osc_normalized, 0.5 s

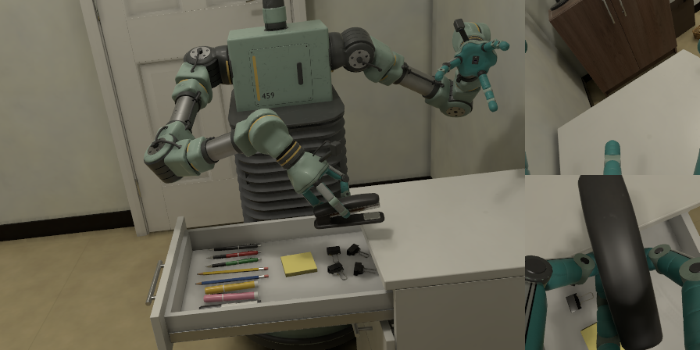R 534 93 180, 18 62 -76, 63 -67 -40, 13, tips 0 -13 142, 18 15 144, -6 -3 137. L 394 425 395, 94 -28 -17, -27 -96 8, 142, tips 0 82 147, 71 -41 147, -71 -41 147. Camera 1534 -40 711, -92 -3 -40, 2 99 -12

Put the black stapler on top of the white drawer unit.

[-0.315, 0.605, 0.003, -0.062, -0.023, 0.129, 1.00, 0.000, 0.000, 0.000, 0.000, 0.000, 0.000, 0.000, 0.000, 0.000, 0.000, 0.000, 0.000, 0.000, 0.000, 0.000, -1.00, 0.000, 0.000, 0.000, 0.000, 0.000, 0.000, 0.000, 0.000, 0.000]
